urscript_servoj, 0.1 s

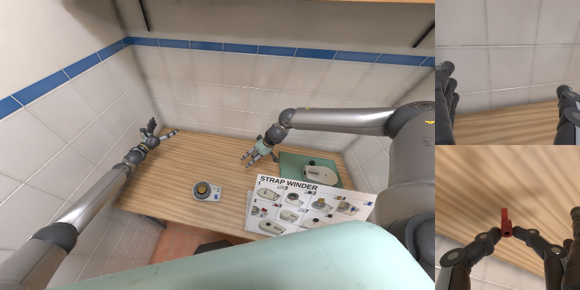R joints 88 56 -115 100 -51 -10 19, 547 -311 111, 22 9 -97, -39 92 0, 11, tips 0 -16 144, 23 84 143, 0 13 147, -23 82 143. L joints 30 33 -45 68 1 22 130, 763 171 204, 82 -58 3, -58 -82 -6, 126, tips 0 76 145, 23 -74 147, 0 -74 147, -23 -74 147. Torso joints 864. Camera 131 -15 765, 62 -11 -77, -18 -98 0
servoj([1.5422, 0.9767, -2.0054, 1.7511, -0.8970, -0.1797, 0.3274]) # right
rq_move(232) # right
set_thumb([0.000, -0.016, 0.144]) # right
set_index([0.023, 0.084, 0.143]) # right
set_middle([0.000, 0.013, 0.147]) # right
set_ring([-0.023, 0.082, 0.143]) # right
servoj([0.5259, 0.5760, -0.7787, 1.1886, 0.0121, 0.3754, 2.2748]) # left
rq_move(0) # left
set_thumb([0.000, 0.076, 0.145]) # left
set_index([0.023, -0.074, 0.147]) # left
set_middle([0.000, -0.074, 0.147]) # left
set_ring([-0.023, -0.074, 0.147]) # left
set_torso([0.864])

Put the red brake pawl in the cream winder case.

servoj([1.5355, 0.8444, -1.9764, 1.6570, -0.9148, -0.1316, 0.2803]) # right
rq_move(255) # right
set_thumb([0.000, -0.011, 0.142]) # right
set_index([0.023, 0.082, 0.143]) # right
set_middle([0.000, 0.004, 0.143]) # right
set_ring([-0.023, 0.080, 0.144]) # right
servoj([0.5257, 0.5769, -0.7782, 1.1897, 0.0122, 0.3757, 2.2749]) # left
